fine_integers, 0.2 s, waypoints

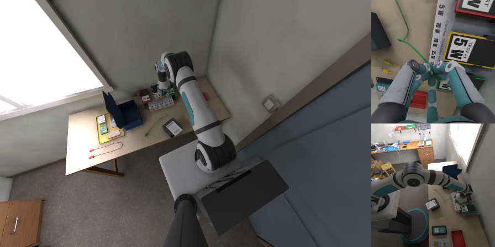R 714 2 1008, -6 7 -100, 64 -76 -9, 16, tips 0 -14 145, 11 -4 143, 13 12 145, -12 12 145, -12 -4 143. Base. Camera 2 159 1824, 41 -21 -89, -44 -90 0
71353,228,100757,-28732,-10512,477,1603,0,-1388,14478,1149,-399,14337,1267,1168,14473,-1235,1159,14520,-1179,-405,14326,0,0,0

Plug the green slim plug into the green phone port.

71756,-407,99084,-28602,-10380,547,112,0,-1504,14477,1116,-407,14329,667,968,14373,-749,1048,14286,-1079,-305,14326,8,58,1
